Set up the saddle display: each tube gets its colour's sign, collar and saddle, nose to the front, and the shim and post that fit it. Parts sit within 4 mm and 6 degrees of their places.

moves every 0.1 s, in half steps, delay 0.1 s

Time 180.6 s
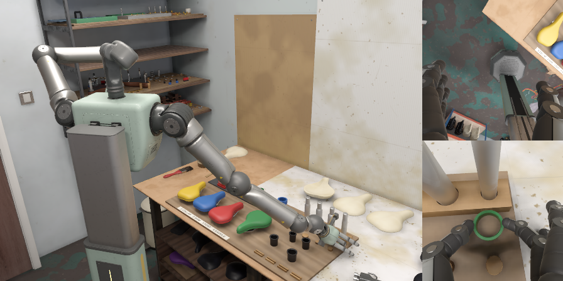C521 R627755587557571542563494423039t500465645i523582644m500521646r477579645e518671574 L374628711500600500595500469126t500576645i523426647m500426647r477426647e310549673

R479420525491500499500e439544520
R460426537490500501500
R444438551489500503500
R435456564489500503500
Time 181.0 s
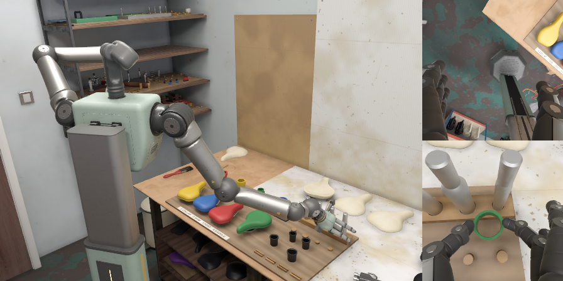C521 R623740592557574536563490423039t500465645i523582644m500521646r477579645e505680580 L373628711499600499595500469126t500576645i523426647m500426647r477426647e310549673

R430472568490500501500
R426486570493500500500
R423494571493500500500
R424496569495502501500
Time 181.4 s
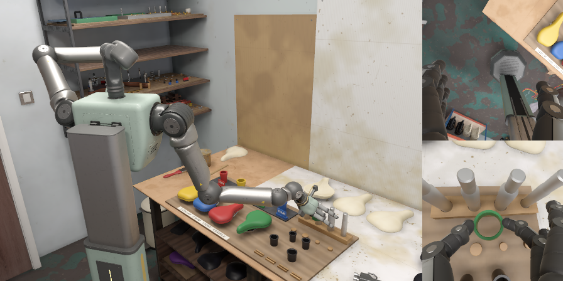C521 R610734605556577531563485424039t500465645i523582644m500521646r477579645e487687588 L373628711500600499595500469126t500576645i523426647m500426647r477426647e310549673

R424496569495502501500
R425496572495500501500e439510485
R425496572e446508477
R424496569
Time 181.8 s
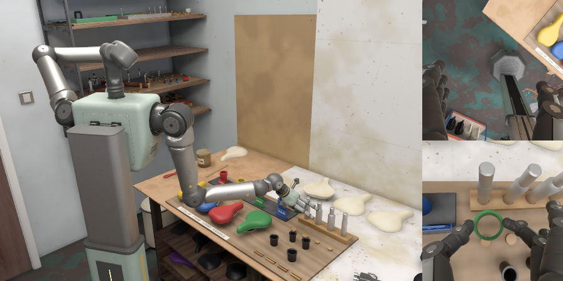C521 R591733622555579526562481424039t500465645i523582644m500521646r477579645e471691588 L373629711500600499595500469126t500576645i523426647m500426647r477426647e310549673

R425498567
R426498570502500501500
R427496568
R429496569504502500500e485498477
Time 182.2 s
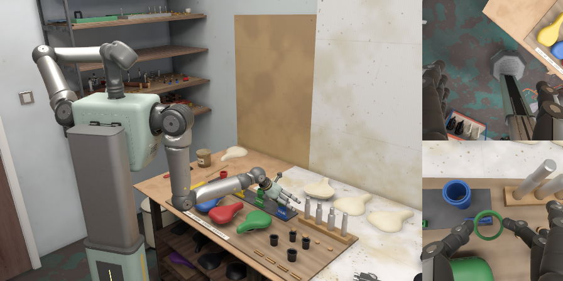C521 R576733636555580525562481424039t500465645i523582644m500521646r477579645e461691584 L373628711500600499595500469126t500576645i523426647m500426647r477426647e310549673

R430498572505502499500
R436498576505500499500
R443498580507500500500
R458498587510500499500
